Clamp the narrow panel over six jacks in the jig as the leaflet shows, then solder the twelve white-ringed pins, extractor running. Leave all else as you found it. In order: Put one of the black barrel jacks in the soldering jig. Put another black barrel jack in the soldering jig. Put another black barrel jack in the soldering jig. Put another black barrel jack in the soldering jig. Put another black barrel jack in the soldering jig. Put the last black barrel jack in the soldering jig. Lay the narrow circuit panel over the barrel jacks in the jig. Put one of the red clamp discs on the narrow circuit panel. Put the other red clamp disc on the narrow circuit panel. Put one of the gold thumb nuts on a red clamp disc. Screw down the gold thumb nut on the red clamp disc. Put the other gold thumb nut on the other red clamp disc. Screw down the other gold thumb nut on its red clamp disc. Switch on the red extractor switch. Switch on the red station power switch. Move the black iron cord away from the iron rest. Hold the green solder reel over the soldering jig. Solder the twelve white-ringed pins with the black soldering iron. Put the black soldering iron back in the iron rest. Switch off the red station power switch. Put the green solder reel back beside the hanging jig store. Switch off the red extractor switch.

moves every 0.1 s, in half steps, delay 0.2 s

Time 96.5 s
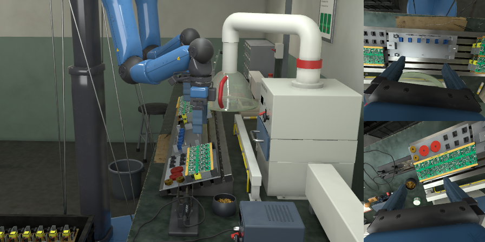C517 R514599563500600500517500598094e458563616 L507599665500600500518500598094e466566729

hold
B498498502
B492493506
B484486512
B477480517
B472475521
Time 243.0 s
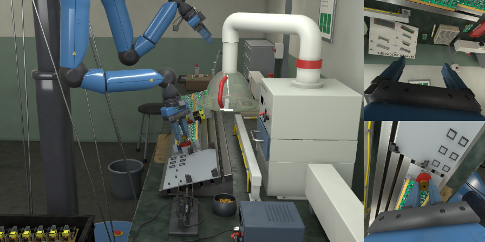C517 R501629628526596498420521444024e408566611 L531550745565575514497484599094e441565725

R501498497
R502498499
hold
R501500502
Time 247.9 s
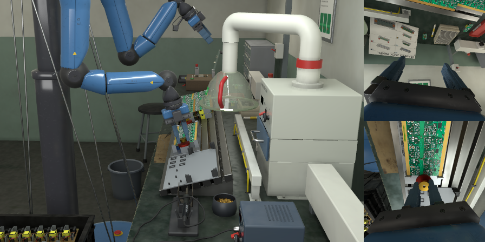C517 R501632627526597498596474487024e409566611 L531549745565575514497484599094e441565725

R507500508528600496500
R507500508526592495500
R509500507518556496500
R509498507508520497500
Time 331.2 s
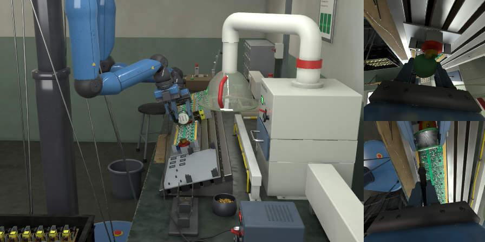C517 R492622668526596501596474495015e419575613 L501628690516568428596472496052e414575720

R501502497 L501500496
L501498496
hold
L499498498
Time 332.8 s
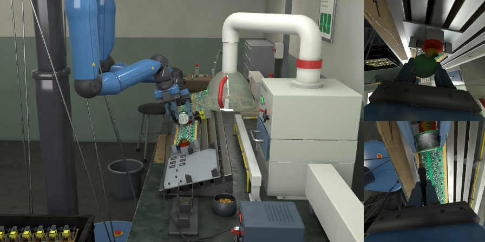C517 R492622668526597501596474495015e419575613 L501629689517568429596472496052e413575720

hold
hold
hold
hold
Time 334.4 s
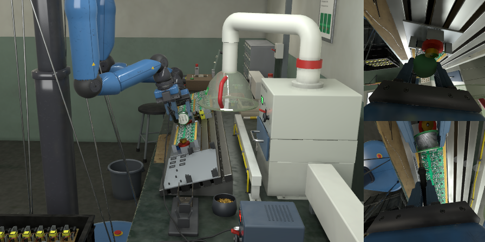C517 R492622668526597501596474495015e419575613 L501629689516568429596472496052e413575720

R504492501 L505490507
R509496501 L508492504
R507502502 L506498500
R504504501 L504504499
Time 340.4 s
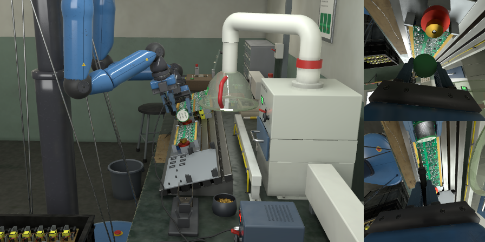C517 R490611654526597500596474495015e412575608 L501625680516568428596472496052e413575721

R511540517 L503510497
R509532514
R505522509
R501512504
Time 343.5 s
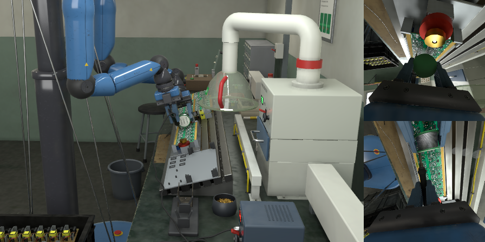C517 R493622658526596501596474495015e414575609 L502628679516568428596472496052e414575721

hold
hold
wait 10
R499496498 L499496504
R496492499 L498494507
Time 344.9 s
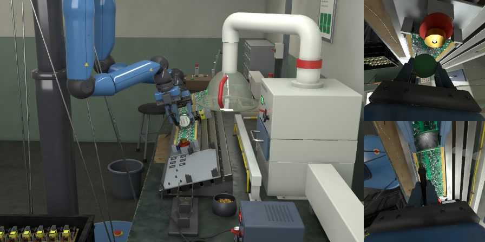C517 R493622658526596501596474495015e414575609 L502628679516568428596472496052e414575721

R492494503 L494494506
R490502502 L489496504
R494506500 L492502501
R498508501 L497506499
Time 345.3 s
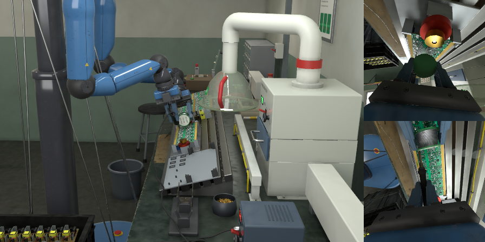C517 R492621658526597500596474495015e414575609 L501627680516568428596472496052e412575721

hold
hold
L500500500
hold
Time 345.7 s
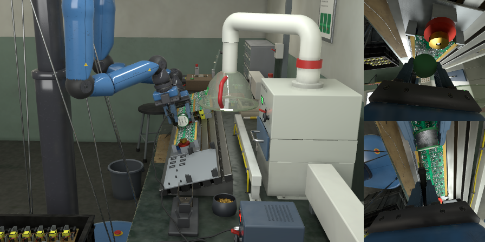C517 R492622658526596501596474495015e413575609 L501628680516568428596472496052e412575721

hold
hold
hold
L501498497
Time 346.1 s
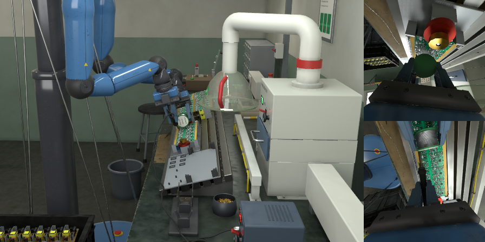C517 R492622658526596501596474495015e413575609 L501628680516568428596472496052e412575721

L501498496
L501500496
L499500496
L499498498
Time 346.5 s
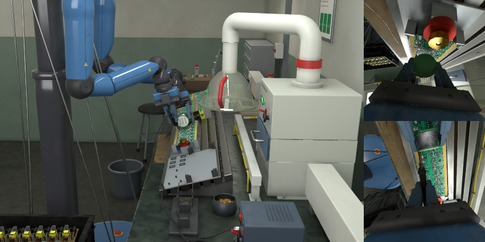C517 R492622658526596501596474495015e413575609 L501628679516568428596472496052e412575721

R502502499
hold
hold
hold
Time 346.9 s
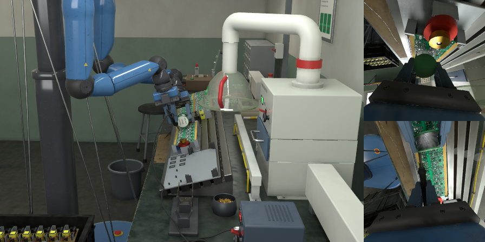C517 R492622658526597501596474495015e413575609 L501629679516568429596472496052e412575721

hold
hold
hold
hold
hold
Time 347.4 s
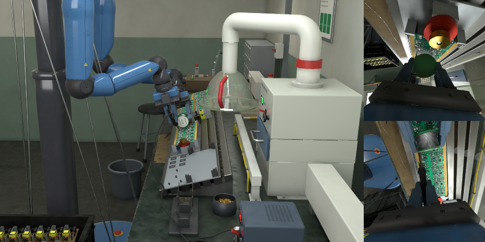C517 R492622658526597501596474495015e413575609 L501629679516568429596472496052e412575721

hold
hold
hold
hold
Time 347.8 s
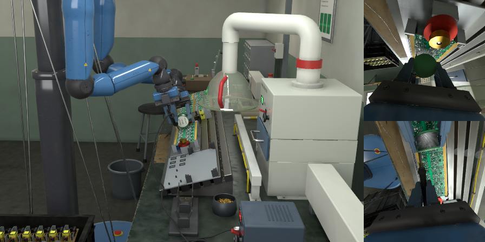C517 R492622658526597501596474495015e413575609 L501628679516568429596472496052e412575721

hold
hold
hold
hold
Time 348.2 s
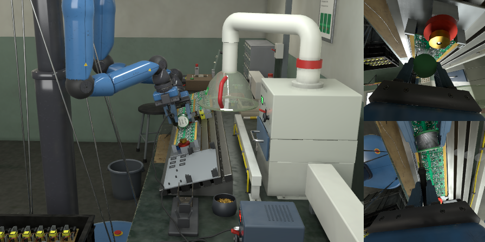C517 R492622658526597501596474495015e413575609 L501628679516568429596472496052e412575721

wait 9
R497494499 L499494503
R497486497 L498490505
R497486486 L496488499
R496492472 L496490489
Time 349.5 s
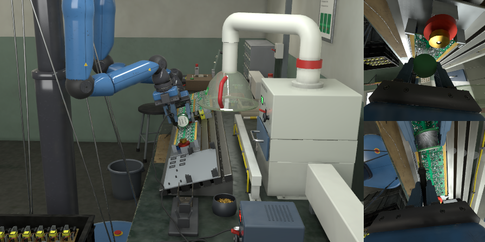C517 R491620657526597500596474495015e413575609 L500627680516568428596472496052e412575721

R496496459 L497494469
R497500456 L497496456
R499504468 L498500460
R502508482 L501502472
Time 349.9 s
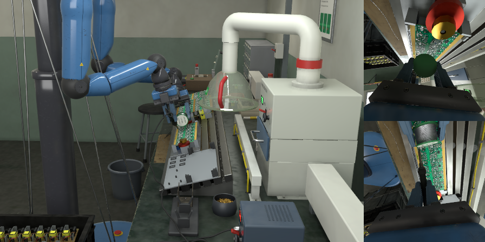C517 R491620650526597501596474495015e409574606 L500626673516568428596472496052e411574722

R502510493 L501506485
R502510499 L502510495
R502506499
hold
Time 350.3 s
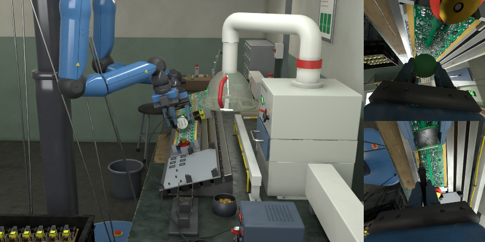C517 R491622647526597501596474495015e407574606 L500628669516568428596472496052e413575723

hold
hold
hold
hold
hold
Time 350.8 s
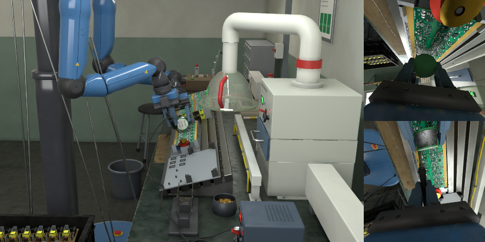C517 R491622647526596501596474495015e407574606 L500628669516568428596472496052e413575723

L501500497
L501498496
L501498496
L499498496
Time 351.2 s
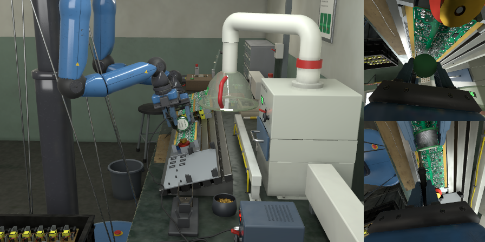C517 R491622647526596501596474495015e407574606 L500628669516568428596472496052e413575723

hold
hold
hold
hold
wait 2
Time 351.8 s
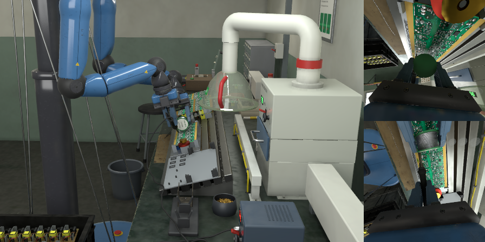C517 R491622647526596501596474495015e407574606 L500628668516568428596472496052e413575723

hold
hold
hold
hold
hold
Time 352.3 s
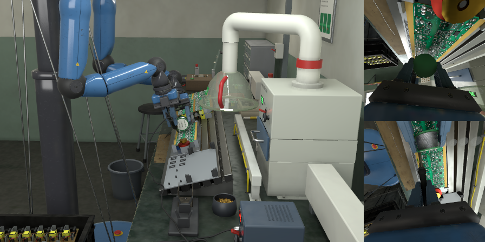C517 R491622647526596501596474495015e407574606 L500628668516568428596472496052e413575723

hold
hold
hold
hold
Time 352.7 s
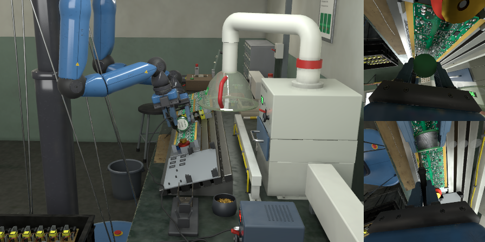C517 R491622647526596501596474495015e407574606 L500628668516568428596472496052e413575723

hold
hold
hold
hold
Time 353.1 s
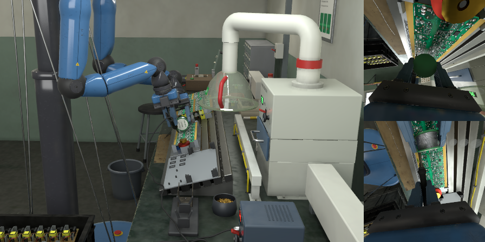C517 R491622647526596501596474495015e407574606 L500628668516568428596472496052e413575723

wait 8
R500496500 L499496504
R499490498 L499494509
R504492501 L503492508
R509498501 L508492504
R508502499 L508496499
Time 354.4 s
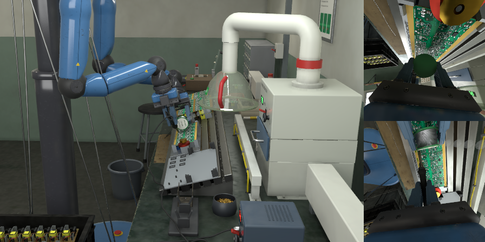C517 R491621647526597500596474495015e408574607 L500628670516568428596472496052e413575723

R504506499 L506504498
hold
L500500500
hold
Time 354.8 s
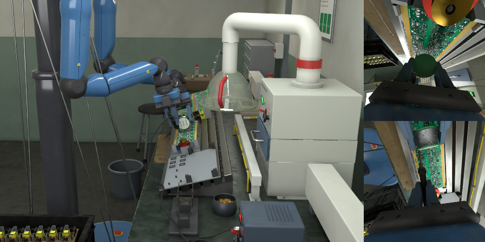C517 R493622647526596501596474495015e408574607 L502628669516568428596472496052e414575723

hold
hold
L499498498
L501498496
L501498496
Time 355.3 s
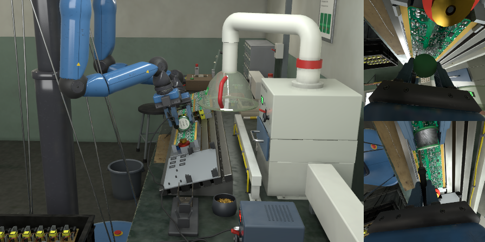C517 R493622647526596501596474495015e408574607 L502628669516568428596472496052e414575723

L501498496
L499498496
hold
hold
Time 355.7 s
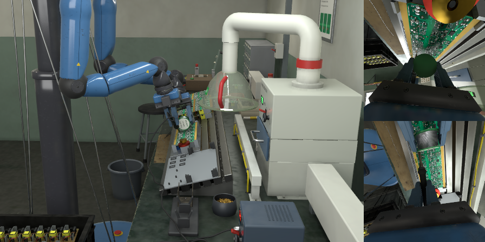C517 R493622647526596501596474495015e408574607 L502628668516568428596472496052e414575723

hold
hold
hold
hold
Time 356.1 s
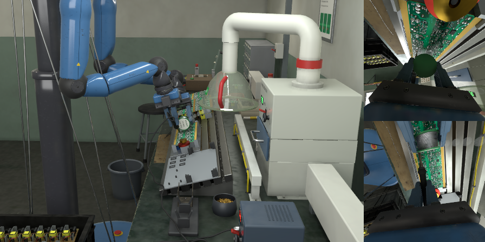C517 R493622647526596501596474495015e408574607 L502628668516568428596472496052e414575723

hold
hold
hold
hold
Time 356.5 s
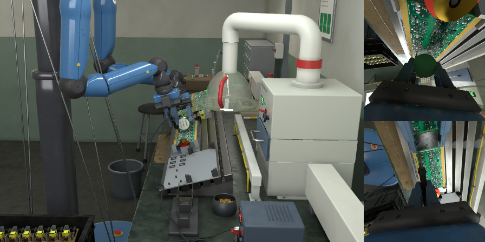C517 R493622647526596501596474495015e408574607 L502628668516568428596472496052e414575723

hold
hold
hold
hold
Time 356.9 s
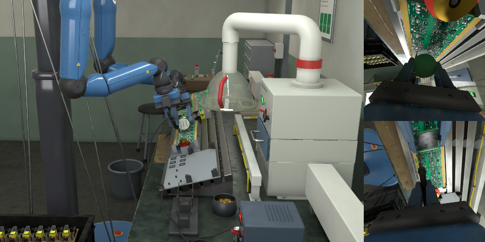C517 R493622647526596501596474495015e408574607 L502628668516568428596472496052e414575723

hold
hold
hold
hold
hold
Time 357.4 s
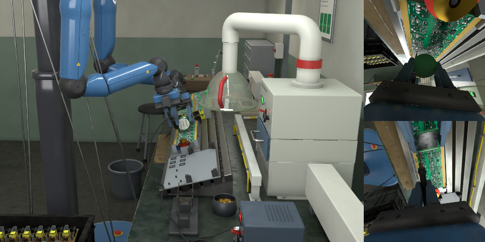C517 R493622647526596501596474495015e408574607 L502628668516568428596472496052e414575723

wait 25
R500496500 L499496504
R497492499 L499492509
L498496507
R499498503 L499502503
R501504502 L500504500
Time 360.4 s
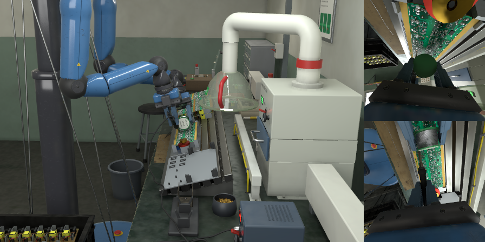C517 R492621647526597500596474495015e408574607 L502627669517568428596472496052e414575723

R502506499
R502504499
hold
hold
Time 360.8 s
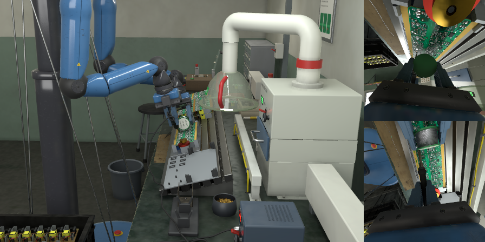C517 R493622647526597501596474495015e408574607 L502628669516568428596472496052e414575723

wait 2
L499498498
L501498496
L501498496
L501498496
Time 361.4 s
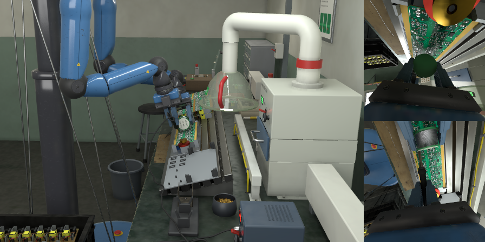C517 R493622647526597501596474495015e408574607 L502628669516568428596472496052e414575723

hold
L499498498
hold
hold
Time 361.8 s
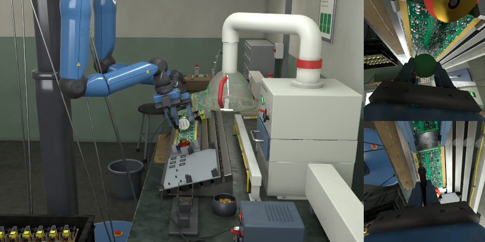C517 R493622647526596501596474495015e408574607 L502628668516568428596472496052e414575723

hold
hold
hold
hold
